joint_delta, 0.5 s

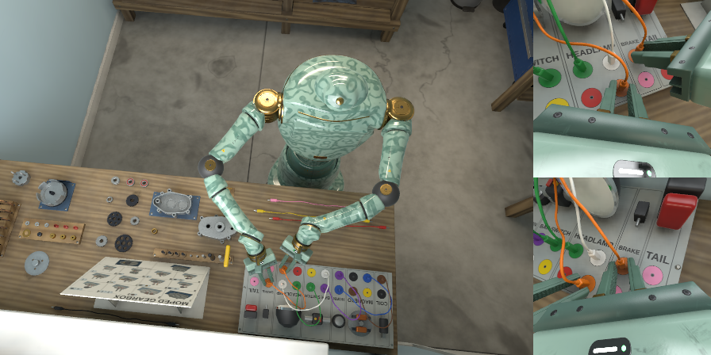R joints 96 42 -99 82 83 -41 33, 699 -198 51, 62 33 -71, 47 -88 0, 20. L joints 99 -4 -106 66 71 -51 71, 646 -134 51, 60 -37 -72, -53 -85 0, 20. Torso joints 267. Base. Camera 800 -203 1477, -34 -2 -94, -7 100 1

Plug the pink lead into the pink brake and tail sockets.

R590580478662584344517499 L611620485732629404491500 B500500500
